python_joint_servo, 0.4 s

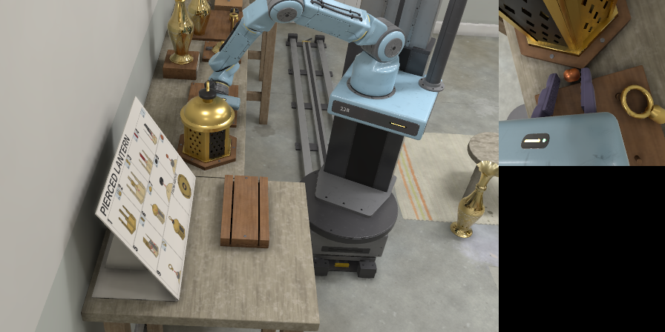R joints 39 61 -30 103 -55 -82 -133, 458 -407 27, 74 17 -65, 29 -95 9, 35. Torso joints 495. Base. Camera 1686 245 986, -71 -30 -63, -43 90 6
arm.servo_j([0.678, 1.065, -0.528, 1.803, -0.962, -1.432, -2.325])
arm.gripper.move(0.035)
torso.move(0.495)
base.move(0.000, 0.000, 0.000)

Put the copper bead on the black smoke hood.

arm.servo_j([0.673, 1.077, -0.523, 1.799, -0.953, -1.426, -2.335])
